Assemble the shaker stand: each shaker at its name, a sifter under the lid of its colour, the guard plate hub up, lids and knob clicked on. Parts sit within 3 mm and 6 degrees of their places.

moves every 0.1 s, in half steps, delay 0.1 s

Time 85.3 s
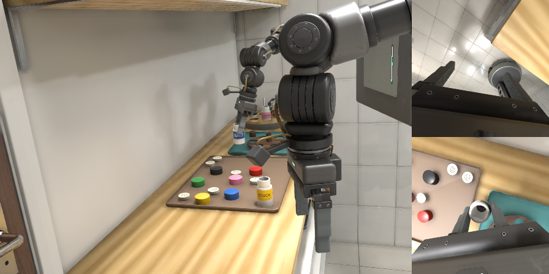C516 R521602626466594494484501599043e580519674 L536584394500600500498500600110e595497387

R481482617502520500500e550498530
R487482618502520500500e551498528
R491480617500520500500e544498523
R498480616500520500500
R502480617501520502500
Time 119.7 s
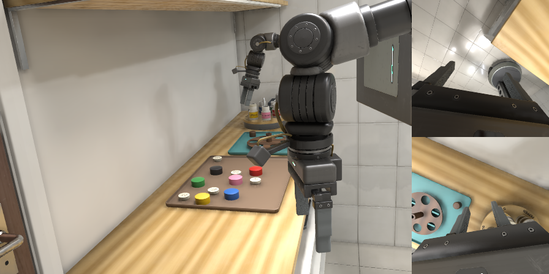C516 R535593709467594490470499595049e612522689 L537584394500600500498500600110e595497387

R449512394
R451512392498496500500e469494491
R452514388e465490490
R454512389500496502500e460492487
R456512389e455494483
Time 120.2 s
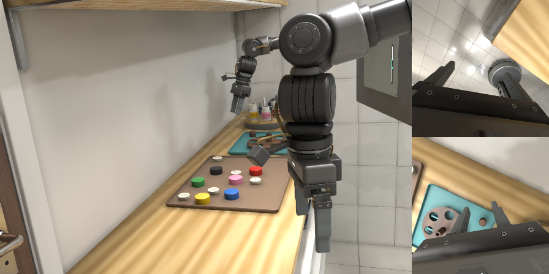C516 R522597682468594489468500595049e606521687 L536584394500600500498500600110e595497387

R458512390500496500500e447492480
R460514390
R461512386498496500500
R465512387
R467512388500496500500
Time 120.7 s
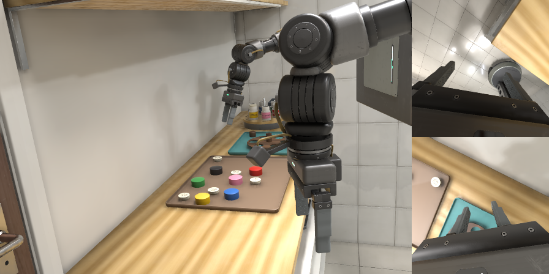C516 R511600653468594488465500594049e592520681 L536584394500600500498500600110e595497387

R467512386e432498458
R469512386500496500500e433496454
R471512386e432496447
R475512385500496500500e432500441
R476512384e434500438
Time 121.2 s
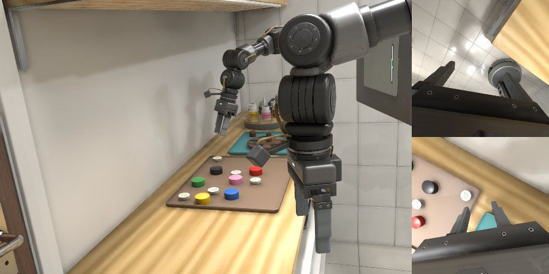C516 R503603623469594487463500593049e574520669 L536584394500600500498500600110e595497387

R477512386
R480512384500498500500
R482510385500496500500
R484512381
R486512382498496501500e447506412
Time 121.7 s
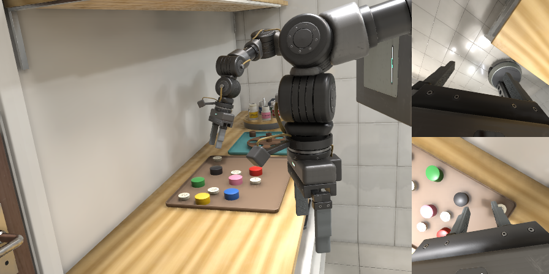C516 R498606594469594487460500592049e556521651 L536584394500600500498500600110e595497387

R488512384
R488510382500496502500
R492512383
R495512382500496500500e465512395
R496512382e471508393
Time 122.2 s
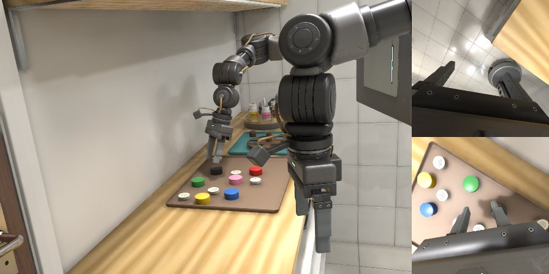C516 R495610563469594486458500591049e544524627 L536584394500600500498500600110e595497387

R498512387500498500500e479510395
R500514395500498500500e486514402
R499516418e493514422
R497520442500498502500
R499524469
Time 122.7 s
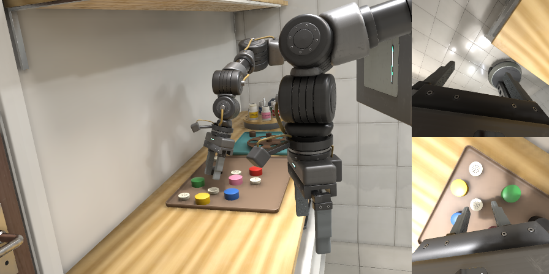C516 R494614537470594485456500590049e539527601 L536584394500600500498500600110e595497387

R499522487
R500516500
R500508502
R500504500
hold
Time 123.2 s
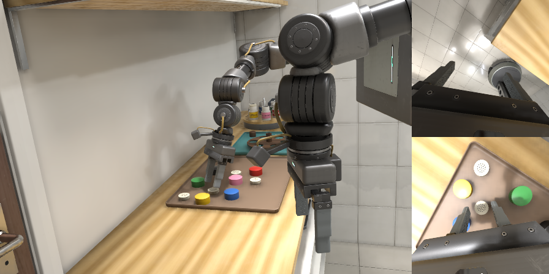C516 R494618535469594485456500590049e539531597 L536584394500600500498500600110e595497387

hold
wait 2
R500508502
R500518502
R500524500
R500520500
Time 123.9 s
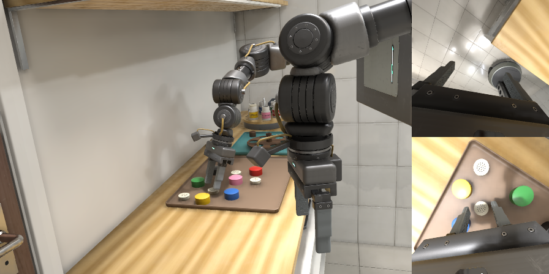C516 R494620535469594485456500590049e540532597 L537584394500600500498500600110e595497387

R500514500
R500508500
hold
hold
R500500500500500500460
